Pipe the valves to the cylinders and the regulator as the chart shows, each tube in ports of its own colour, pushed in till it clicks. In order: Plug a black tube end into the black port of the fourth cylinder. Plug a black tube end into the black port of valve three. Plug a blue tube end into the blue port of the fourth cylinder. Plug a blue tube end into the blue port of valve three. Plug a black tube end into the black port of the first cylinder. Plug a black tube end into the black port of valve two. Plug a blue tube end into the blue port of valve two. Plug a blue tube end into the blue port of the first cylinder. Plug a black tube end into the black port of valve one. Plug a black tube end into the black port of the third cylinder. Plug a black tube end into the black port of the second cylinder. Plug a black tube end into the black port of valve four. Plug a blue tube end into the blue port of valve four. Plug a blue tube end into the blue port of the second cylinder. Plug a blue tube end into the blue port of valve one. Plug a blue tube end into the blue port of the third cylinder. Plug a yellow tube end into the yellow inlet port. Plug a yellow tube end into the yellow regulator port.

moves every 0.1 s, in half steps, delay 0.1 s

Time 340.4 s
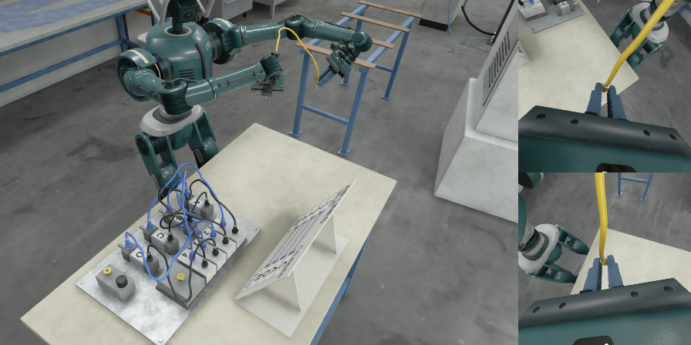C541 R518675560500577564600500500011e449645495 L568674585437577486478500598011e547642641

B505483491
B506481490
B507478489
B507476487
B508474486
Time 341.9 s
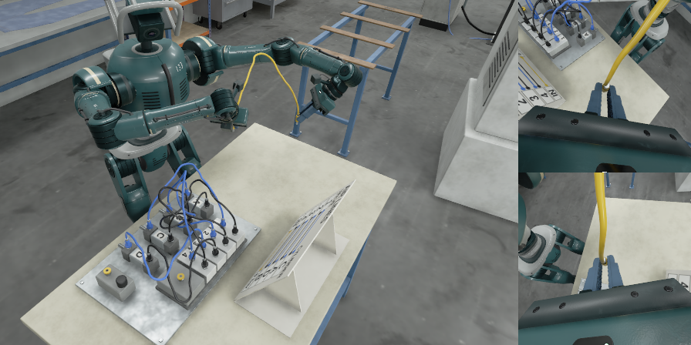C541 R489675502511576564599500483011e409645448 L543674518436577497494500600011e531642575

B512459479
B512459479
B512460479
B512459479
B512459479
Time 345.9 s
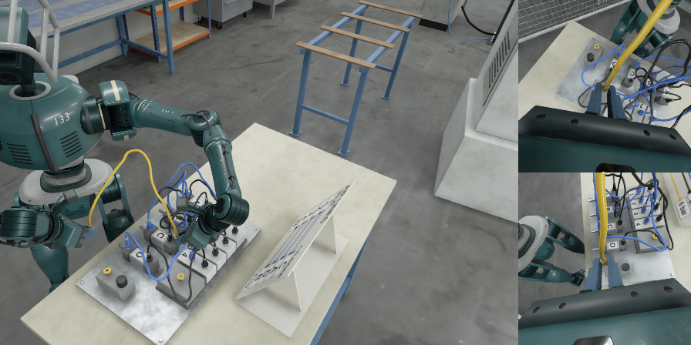C541 R408701409530576557588500453011e317657380 L463700407437576517526500596011e476653469

R504612508e506556499 L498612506499498502500e506546499
R503600505e506554502 L498602506
R502586504e507546503 L498586503
R502560504e507530503 L499560502500500500500
R502536501e506516502 L499536502
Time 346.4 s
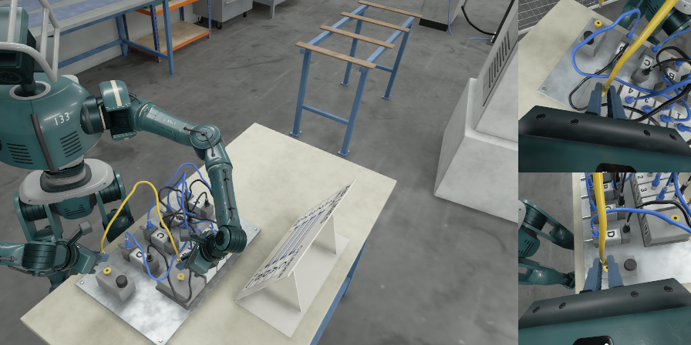C541 R409725411530576557589500453011e319670381 L463725408436575517526500597011e476663468

R500514500e504506501 L500516500
Re500502500 L500504500
R498500499
hold
hold
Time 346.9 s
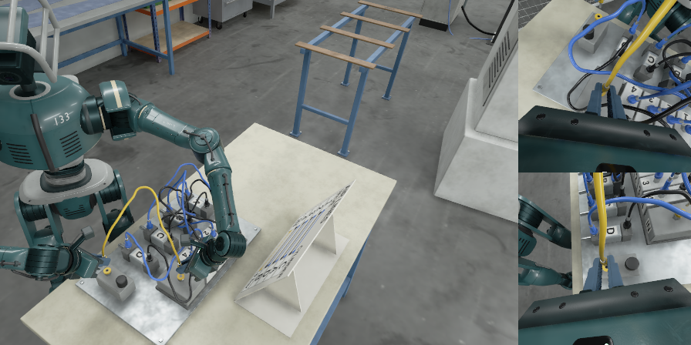C541 R409727411530576557588500453011e319671381 L462727408437575517526500597011e476664467

hold
R498510499501500498500 L498506499
R496520499 L497514498500500497500
R494528498 L497522498
R497530498 L497524500500500497500
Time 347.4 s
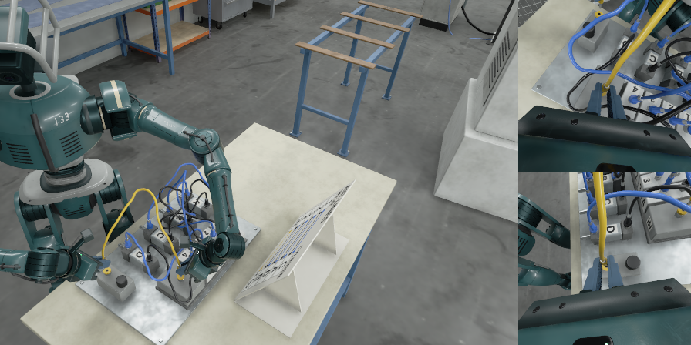C541 R408731411530576557588500453011e318674381 L462730407438576517526500597011e475665467

R498526499 L499522502
R500518500 L500516500
L500512500
R501504498
R501504498
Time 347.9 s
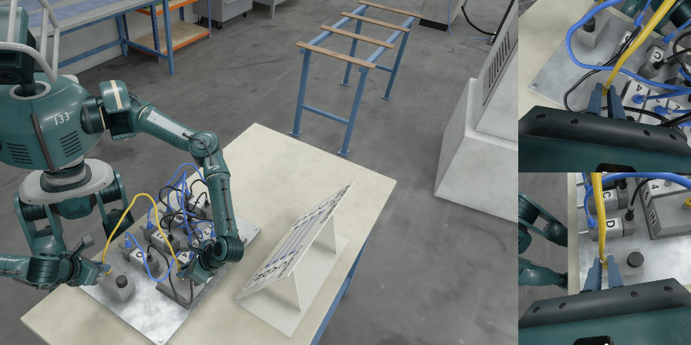C541 R408735411530576558589500454011e318676381 L462733407438577517526500597011e475667466

hold
hold
R501510498 L500512500
R501518498e504502501 L500518500
R501522498 L500522500
R501526498 L500528500
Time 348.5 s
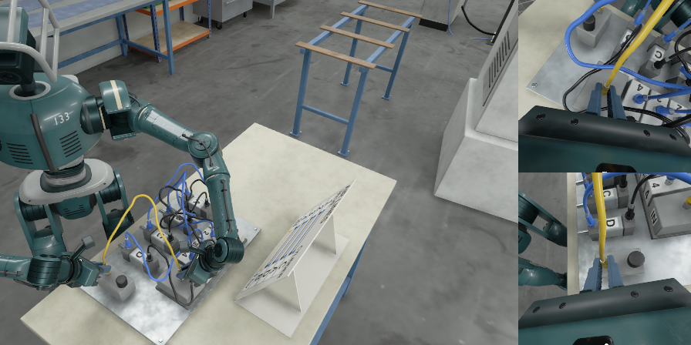C541 R408736411531576558589500454011e319676382 L462734407438576517526500597011e475668466

R501528498 L500530500
R501524498 L500524500
R501518498 L500520500
R501514498 L500514500
R501506498 L500508500
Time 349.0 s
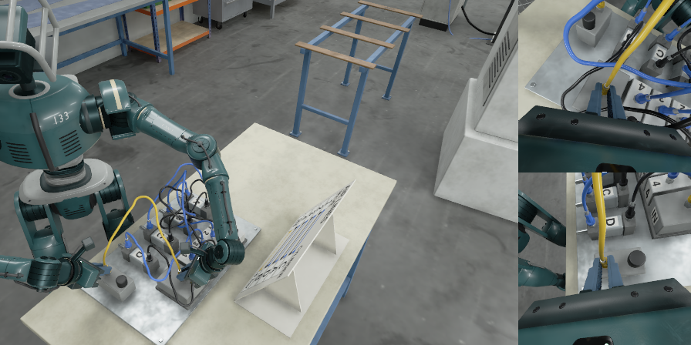C541 R408737411531575558589499454011e319677382 L462735407437576517526500597011e474669465

R501500498 L500502500500500497500
R501498498 L500500500
hold
hold
R501498498500500500514 L500500500500500500515
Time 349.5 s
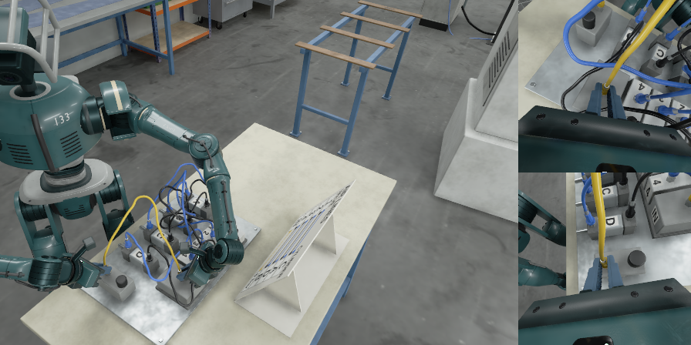C541 R408737411530576558589500454011e319677382 L462735407438577516526500597011e475669466

R501498498500500500513 L500500500500500500513
hold
hold
R497498498 L503494500
R495492493 L511486496
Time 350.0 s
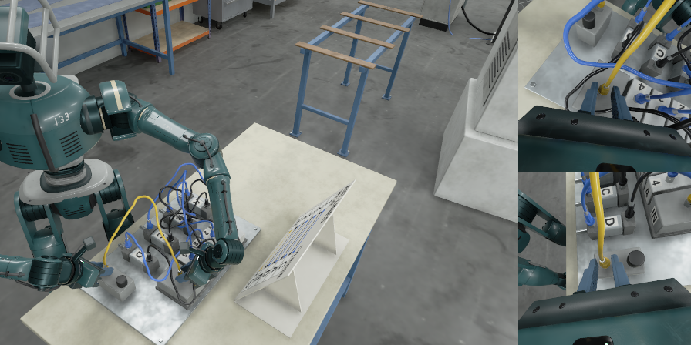C541 R408737411530576558589500454024e319677382 L462735407438577517526500597024e475668466

R493480487 L523472493
R491470480 L533456491
R487452477496500502500e491462493 L533438491500498500500
R487430482488500506500e496438492 L526422493501494498500
R490406487478498511500e501418493 L515406497500490497500
